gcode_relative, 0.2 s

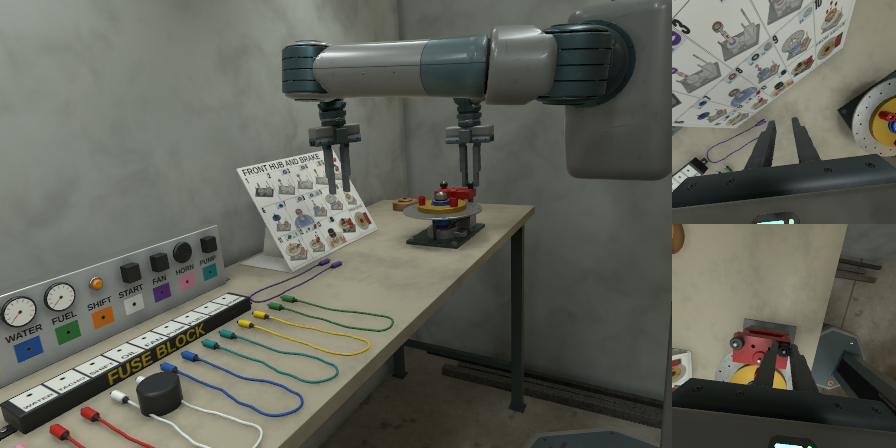R 505 -220 141, 0 0 -100, -98 -19 0, 22. L 678 158 184, 0 0 -100, -33 -94 0, 30. Base. Camera -202 1033 394, 70 -67 -24, -71 -70 -9

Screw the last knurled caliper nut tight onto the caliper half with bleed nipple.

T1 G91 G1 X0.1 Y-0.1 Z0.0 A0.3 B0.4 C-3.6 S0.3
T2 G91 G1 X0.0 Y-0.3 Z0.0
